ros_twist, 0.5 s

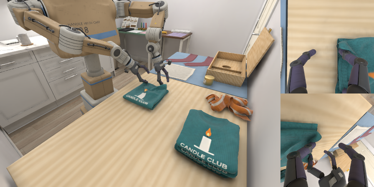R 364 202 57, 30 65 -70, -52 73 44, 63, tips 0 -40 146, 0 40 147. L 485 247 41, 41 11 -91, 24 -97 -1, 63, tips 0 40 146, 0 -40 147. Base. Camera 909 -373 468, -60 56 -57, 69 72 -1

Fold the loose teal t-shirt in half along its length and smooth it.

right_twist: {linear: {x: -0.008, y: 0.027, z: 0.000}, angular: {x: 0.08, y: 0.03, z: 0.05}}
right_gripper: {position: 0.064}
right_thumb: {thumb_x: 0.000, thumb_y: 0.000, thumb_z: 0.000}
right_index: {index_x: 0.000, index_y: 0.000, index_z: 0.000}
left_twist: {linear: {x: -0.011, y: 0.027, z: -0.001}, angular: {x: 0.06, y: 0.02, z: 0.04}}
left_gripper: {position: 0.064}
left_thumb: {thumb_x: 0.000, thumb_y: 0.000, thumb_z: 0.000}
left_index: {index_x: 0.000, index_y: 0.000, index_z: 0.000}
cmd_vel: {linear: {x: 0.000, y: 0.000}, angular: {z: 0.000}}
